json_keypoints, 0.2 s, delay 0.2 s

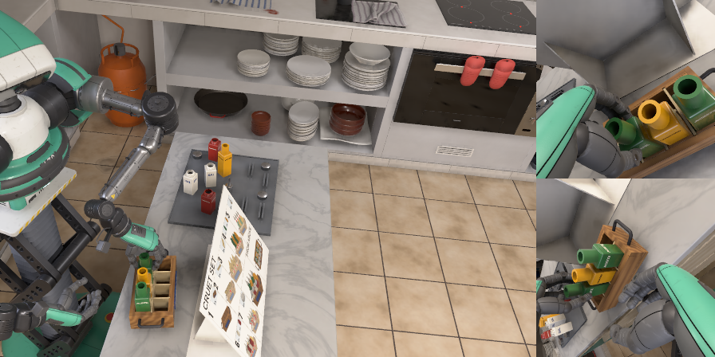R 323 -194 139, -2 100 -7, 68 -4 -74, 30, tips 15 24 125, 21 70 125, 4 69 125, -12 70 122, -28 72 109. L 403 -53 115, -2 -2 -100, -91 -42 2, 32, tips 15 -22 124, 24 -69 125, 6 -69 125, -10 -43 55, -22 -42 51. Base. Camera 917 -818 1232, -19 73 -66, 94 32 9
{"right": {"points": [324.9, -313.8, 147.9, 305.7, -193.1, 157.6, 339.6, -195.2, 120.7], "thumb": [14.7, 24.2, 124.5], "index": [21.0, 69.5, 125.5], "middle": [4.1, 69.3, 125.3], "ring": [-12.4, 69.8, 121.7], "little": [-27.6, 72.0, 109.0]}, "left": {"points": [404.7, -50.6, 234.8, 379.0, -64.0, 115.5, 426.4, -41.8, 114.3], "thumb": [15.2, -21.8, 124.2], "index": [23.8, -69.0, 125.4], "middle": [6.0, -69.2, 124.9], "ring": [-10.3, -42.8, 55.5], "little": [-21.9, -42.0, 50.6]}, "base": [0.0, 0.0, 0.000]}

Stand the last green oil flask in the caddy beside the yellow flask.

{"right": {"points": [324.8, -313.8, 148.0, 305.6, -193.1, 157.7, 339.5, -195.2, 120.7], "thumb": [15.1, 23.7, 124.5], "middle": [4.1, 69.2, 125.4], "ring": [-12.5, 69.8, 121.8], "little": [-27.5, 71.4, 108.9]}, "left": {"points": [404.3, -50.5, 226.7, 385.2, -60.9, 107.2, 419.3, -44.9, 106.3], "thumb": [18.3, -47.9, 117.0], "index": [21.7, -55.1, 121.7], "middle": [5.8, -59.1, 121.5], "ring": [-10.4, -43.1, 55.1], "little": [-21.1, -41.1, 51.2]}}
